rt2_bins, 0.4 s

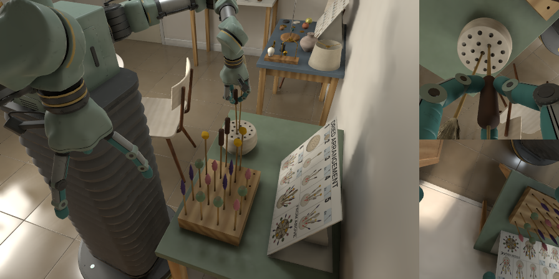R 431 -282 498, 0 0 -100, 0 100 0, 142, tips 0 -82 147, 71 41 147, -71 41 147. L 437 317 297, -1 17 -98, -26 -95 -17, 12, tips 0 14 146, 13 -7 146, -12 -7 146. Base. Camera 761 -485 862, -36 66 -66, 89 45 -4

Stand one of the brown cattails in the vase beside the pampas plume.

0 128 128 128 128 128 128 0 128 128 128 128 128 128 128 128 128 128 128 128 128 128 128 221 128 140 132 141 120 135 114 120 135 128 128 128
